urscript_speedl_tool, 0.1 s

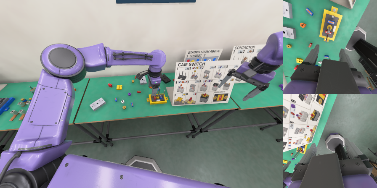R 426 328 289, 0 100 0, 65 0 -76, 94. L 69 443 402, 0 100 1, 20 1 -98, 69. Base. Camera 586, 0 77 63, 100 0 0

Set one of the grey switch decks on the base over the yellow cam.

speedl(in_tool([0.000, 0.000, 0.000, 0.00, 0.00, 0.00]), a=5) # right
rq_move(0) # right
speedl(in_tool([-0.280, -0.001, 0.064, 0.00, 0.02, -0.43]), a=5) # left
rq_move(69) # left
set_base([0.000, 0.000, 0.00])
